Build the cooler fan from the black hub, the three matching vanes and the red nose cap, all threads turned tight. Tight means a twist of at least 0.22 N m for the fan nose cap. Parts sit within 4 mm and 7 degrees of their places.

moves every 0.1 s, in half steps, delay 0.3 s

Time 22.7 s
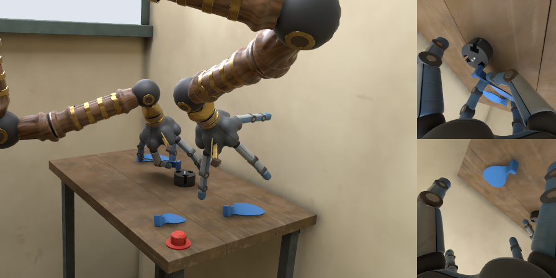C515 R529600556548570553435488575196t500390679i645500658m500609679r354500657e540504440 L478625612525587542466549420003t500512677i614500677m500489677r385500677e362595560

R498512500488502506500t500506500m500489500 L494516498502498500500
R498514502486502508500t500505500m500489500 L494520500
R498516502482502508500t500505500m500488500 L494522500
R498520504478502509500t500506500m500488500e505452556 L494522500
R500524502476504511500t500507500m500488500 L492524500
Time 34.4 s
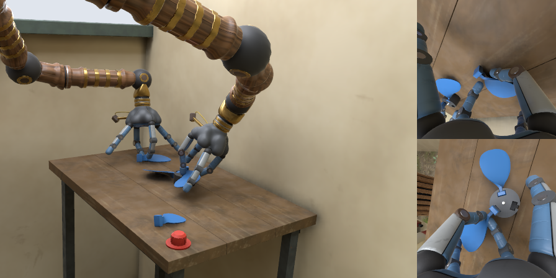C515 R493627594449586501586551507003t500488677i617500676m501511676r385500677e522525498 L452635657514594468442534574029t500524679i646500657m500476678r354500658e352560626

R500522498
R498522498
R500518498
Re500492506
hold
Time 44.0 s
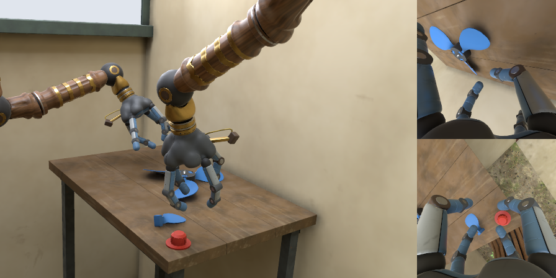C515 R502612513520596519433528432081t500447679i547500679m500548679r454500679e542484438 L463615640563576483427566521030t500525679i646500657m500475679r356500660e344589583

R479548479484470516500t500512497i489500496m500488496r511500496e500530492
R488550488492486508500t500503501i502500501m500502501r497500501e496548482
R494534494498494502500e496532482
R498514496500498500500t500495502e498504492
Rt500498500
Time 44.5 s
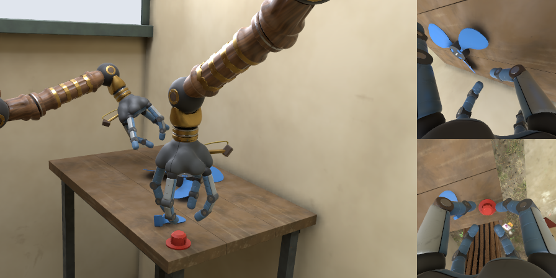C515 R494621505501600501461502408063t500457678i540500677m500540677r460500677e542488439 L462615641564575484427566519030t500525679i646500657m500475679r356500660e344589581

hold
Ri501500500m500501500
R498500500
hold
R496500502 L498502498
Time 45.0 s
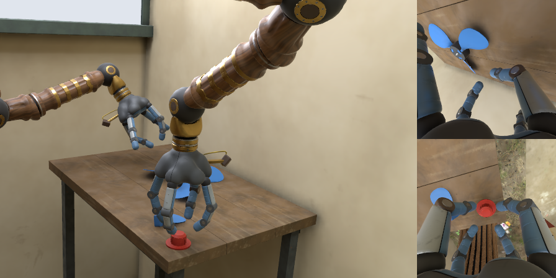C515 R494625505500600500464500407069t500455679i544500679m500544679r455500679e541494436 L462615640564575484427566519030t500525679i646500657m500475679r356500660e344589581

hold
R498502500
hold
L498502498
R498508498t500505500i495500500m500494500r505500500 L502506494
R498524496 L512514482
R498534496t500505500i494500500m500494500r505500500 L523526469
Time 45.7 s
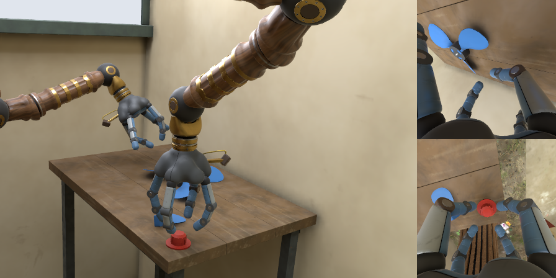C515 R494625505500600500464500407070t500455679i545500679m500545679r455500679e541494437 L462615640564575484427566519030t500525679i646500657m500475679r356500660e344589581

R498534498t500505500i494500500m500494500r505500500 L533540457
R498530498t500505500i494500500m500494500r505500500 L531548457
R498528498t500505500i494500500m500494500r505500500e496518490 L521546473500500500500
R498522500t500505500i494500500m500494500r505500500e495522480 L508540486
R498512500t500505500i494500500m500494500r505500500e495514480 L500532494
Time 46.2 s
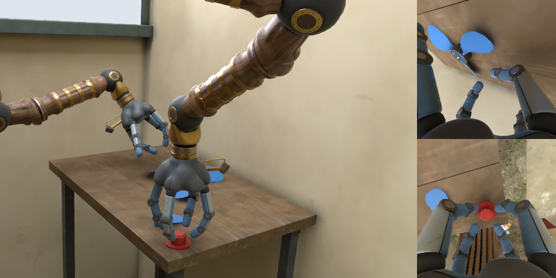C515 R494630505500600500464500407057t500462679i538500679m500538679r461500679e541499437 L467620634564575483427566519030t500525679i646500657m500475679r356500660e348591576

Rt500505500i494500500m500494500r506500500e496504482 L496526498
Rt500505500i494500500m500493499r506500500 L496522500
R498502500500498500500t500505500i494500500m500493499r506500500 L498520500
Rt500505500i494500500m500494500r506500500
Rt500501500i494500500m500499500r506500500
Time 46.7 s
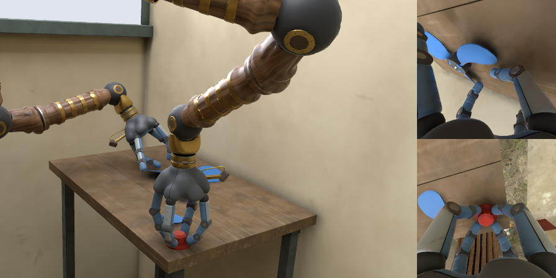C515 R494635504500600500464500407040t500470679i530500679m500529680r468500679e539506433 L470630630564575483427566519030t500525679i646500657m500475679r357500660e351593570

Rt500503498i494500497m500495497r505500497 L496500500
R498502500500498500500t500511494i483500491m500483491r516500491
Rt500518490i474500483m500473484r525500484
R498494500t500520489i470500481m500471482r529500483
R498472498i471500482
